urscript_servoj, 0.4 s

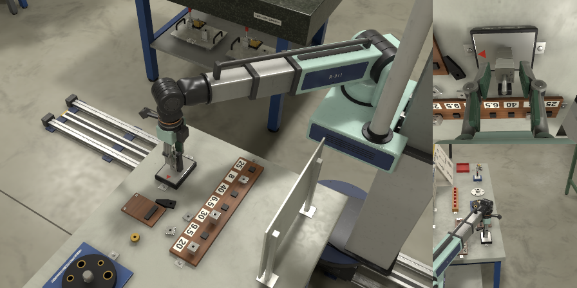R joints -55 97 101 101 0 -96 -126, 423 543 84, 0 0 -100, 3 -100 0, 40. Torso joints 607. Base. Camera -134 1178 1057, 36 -56 -74, -84 -54 -1
servoj([-0.9686, 1.6846, 0.101, 0.101, -0.0008, -1.6840, -2.2002])
rq_move(149)
set_torso([0.607])
set_base([0.000, 0.000, 0.0000])

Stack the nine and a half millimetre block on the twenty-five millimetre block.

servoj([-0.9714, 1.7289, 0.104, 0.104, -0.0008, -1.7286, -2.1975])
